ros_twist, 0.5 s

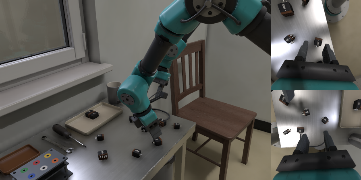R 634 83 890, 18 41 -90, 98 1 20, 45. L 558 244 822, -25 -31 -92, -78 63 0, 45. Camera 267 917 1313, 43 -81 -41, -89 -46 -3

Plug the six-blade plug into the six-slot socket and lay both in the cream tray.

right_twist: {linear: {x: 0.000, y: 0.000, z: 0.000}, angular: {x: 0.00, y: 0.00, z: 0.00}}
right_gripper: {position: 0.045}
left_twist: {linear: {x: -0.012, y: 0.003, z: 0.000}, angular: {x: -0.02, y: 0.00, z: -0.07}}
left_gripper: {position: 0.045}
